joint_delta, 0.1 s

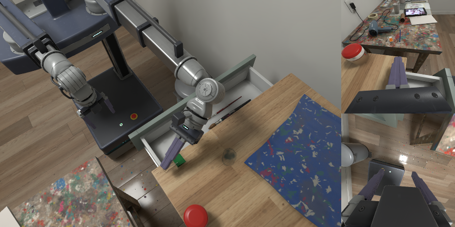R joints -11 2 26 0 -90 0, 472 -91 814, 0 0 -100, 18 -98 0, 80. L joints 1 135 160 55 -80 97, 792 -4 918, 20 -80 -56, -97 -24 0, 0. Torso joints 563. Camera 979 -45 1536, -44 20 -87, 57 82 -10

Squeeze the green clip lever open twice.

L492501501466502511501
